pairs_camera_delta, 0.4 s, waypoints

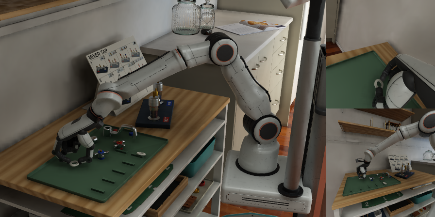R -319 198 1636, -1 92 40, -100 -4 7, 11, tips 24 42 154, 25 88 156, 9 62 93, -14 58 83, -30 58 75. Base. Camera 857, 1 -92 -40

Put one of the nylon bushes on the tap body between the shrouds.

position x=+5 y=-22 z=+1 rotation rx=+0.2 ry=+0.0 rz=+0.0 grip=-11 thumb thumb_x=+0 thumb_y=+3 thumb_z=-1 index index_x=+1 index_y=-4 index_z=-2 middle middle_x=+0 middle_y=+1 middle_z=-1 ring ring_x=+0 ring_y=+2 ring_z=-1 little little_x=+1 little_y=+0 little_z=+0 | base forward=+0 left=+0 turn_left=+0.0
